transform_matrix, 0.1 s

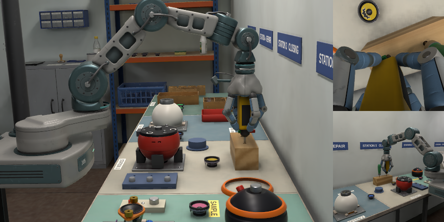R 632 197 131, 0 0 -100, 91 41 0, 39, tips 0 -29 156, 28 0 157, 0 29 157, -29 0 157. Base. Camera 505 -1195 467, -8 98 -20, 100 7 -4
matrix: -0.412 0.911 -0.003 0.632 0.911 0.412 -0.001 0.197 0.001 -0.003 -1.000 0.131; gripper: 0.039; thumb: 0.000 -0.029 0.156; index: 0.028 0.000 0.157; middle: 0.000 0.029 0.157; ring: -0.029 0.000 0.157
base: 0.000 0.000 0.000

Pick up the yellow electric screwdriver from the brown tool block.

matrix: -0.413 0.911 -0.001 0.632 0.911 0.413 0.000 0.197 0.000 -0.001 -1.000 0.146; gripper: 0.024; thumb: 0.000 0.001 0.140; index: -0.015 0.000 0.128; middle: 0.000 -0.012 0.130; ring: 0.013 0.000 0.129
